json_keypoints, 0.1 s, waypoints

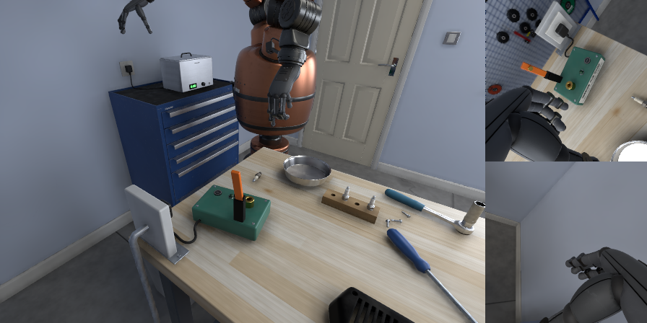R 584 105 405, 0 0 -100, 100 0 0, 81, tips 13 -10 103, 18 89 104, 3 90 105, -11 90 102. L 151 624 243, -28 -19 -94, -67 -67 33, 54, tips 13 0 105, 16 -82 106, 3 -52 94, -10 -55 96. Camera 341 1202 447, -13 -85 -50, -99 15 1
{"right": {"points": [583.7, 105.3, 525.1, 533.4, 105.2, 405.2, 634.0, 105.3, 405.1], "thumb": [12.5, -10.3, 103.3], "index": [17.8, 89.0, 104.3], "middle": [3.3, 89.6, 105.3], "ring": [-10.6, 89.9, 102.2]}, "left": {"points": [184.2, 647.4, 356.0, 126.3, 599.8, 255.2, 175.9, 649.2, 230.7], "thumb": [12.9, 0.1, 104.9], "index": [15.9, -81.6, 105.8], "middle": [3.2, -52.0, 94.4], "ring": [-9.8, -54.8, 96.4]}}

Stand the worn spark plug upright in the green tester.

{"right": {"points": [583.4, 105.6, 525.1, 533.1, 105.5, 405.1, 633.7, 105.6, 405.1]}, "left": {"points": [184.0, 646.5, 356.0, 123.9, 597.9, 256.1, 177.2, 650.0, 230.0], "thumb": [12.7, 9.7, 103.3], "index": [13.1, -88.2, 104.2], "middle": [5.2, -36.3, 63.4], "ring": [-8.6, -33.1, 58.7]}}
